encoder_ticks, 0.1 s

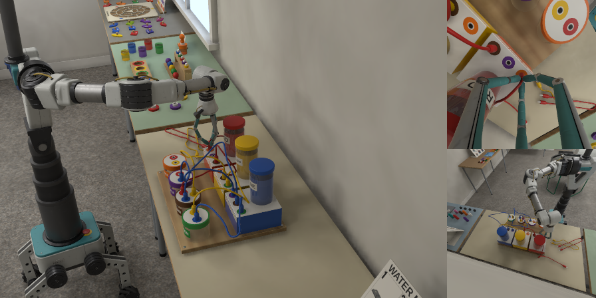R joints 105 50 -115 75 -79 76 106, 621 -311 134, 2 0 -100, -13 99 0, 5, tips 0 -9 198, 8 5 197, -7 4 197. Torso joints 312. Base. Camera -43 -1941 1224, 34 77 -54, 91 -42 -3
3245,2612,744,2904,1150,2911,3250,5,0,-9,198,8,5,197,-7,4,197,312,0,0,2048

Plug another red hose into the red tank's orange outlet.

3240,2611,741,2901,1150,2912,3248,0,0,-6,197,2,0,196,0,0,195,311,0,0,2048
